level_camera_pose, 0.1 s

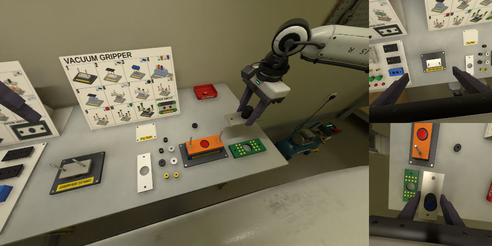R 233 352 319, 0 100 0, -24 0 97, 56. L -402 201 164, 0 100 0, 97 0 24, 128. Base. Head -14 51. Camera 1284, 0 78 63, 100 0 0
R558588330500600500476500597056 L400550291500600500597500524128 B500500500 E500500

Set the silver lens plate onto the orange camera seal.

R552577326500600500476500597046 E500499
